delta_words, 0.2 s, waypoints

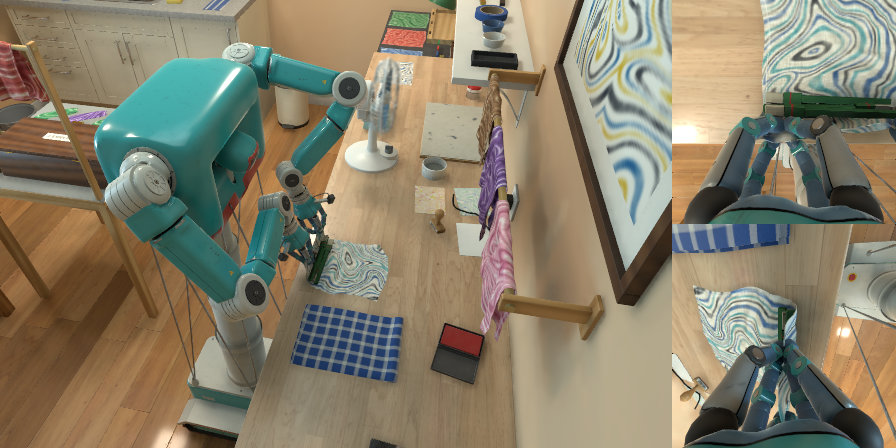R -88 1030 936, 37 93 -7, -49 25 84, 0, tips 0 -6 125, 7 0 128, 0 7 128, -8 0 128. L -59 1032 1066, 37 93 -8, 50 -27 -83, 4, tips 0 8 122, 7 0 121, 0 -9 121, -7 0 120. Base. Camera 2011, 0 69 73, 100 1 0

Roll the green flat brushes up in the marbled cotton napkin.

Rt500515492i473500486m500473485r527500485 L close 4t500492496i490500494m500512494r512500493 B500500500
